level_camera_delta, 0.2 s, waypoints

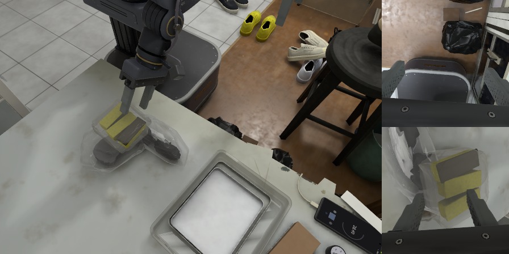R -132 514 382, -36 84 -41, -55 -54 -63, 58. L 264 376 597, 0 100 0, -57 0 -82, 110. Camera 640, 2 85 53, 100 -2 0

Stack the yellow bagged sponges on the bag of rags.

R510469512499500500540 L500500500500500500500
